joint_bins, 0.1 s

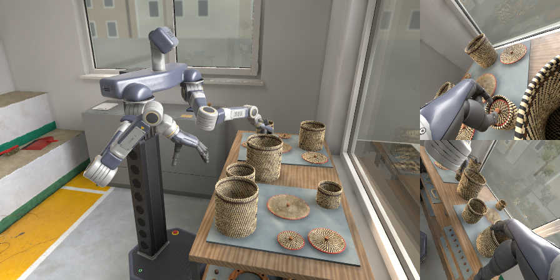R joints 82 64 -50 119 95 -99 -15, 360 -279 262, 2 3 -100, 71 70 3, 96, tips 15 -12 123, 21 106 124, 4 106 125, -13 107 122, -28 104 102. L joints -42 78 101 106 -70 -45 -9, 464 371 101, 2 2 -100, -50 -86 -3, 10, tips 15 -29 124, 15 -65 126, 7 -43 68, -10 -40 61, -22 -41 55. Torso joints 633. Base. Camera 884 -1095 752, -43 81 -39, 88 47 -1

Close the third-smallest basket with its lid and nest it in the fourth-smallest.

128 128 128 128 128 128 128 255 128 128 128 128 128 128 128 128 128 128 128 128 128 128 128 128 129 128 128 128 129 127 27 128 128 128 128 128 128 128 128 128 128 128 129 128 129 129 128 128 128 128
